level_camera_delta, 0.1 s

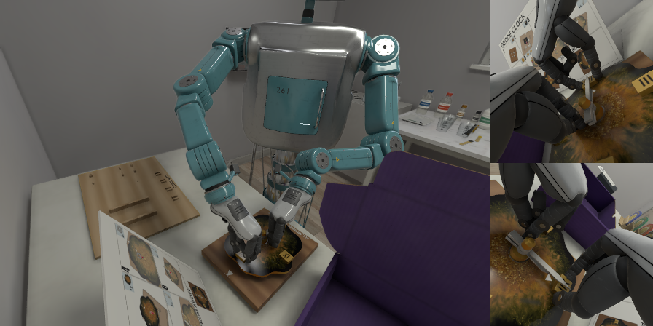R 16 430 343, -1 100 -5, 72 -3 -70, 10, tips 16 29 124, 16 64 125, 6 45 63. L 89 434 380, -18 95 -25, 49 30 82, 0, tips 9 -49 121, 19 -44 123, 7 -44 68. Base. Camera 1288, 2 50 87, 100 -5 0

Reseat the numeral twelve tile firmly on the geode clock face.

R500501499500500500490t503522492i503479491m500500500 L504515500502500498500t506500501i500502499m500500499 B500500500
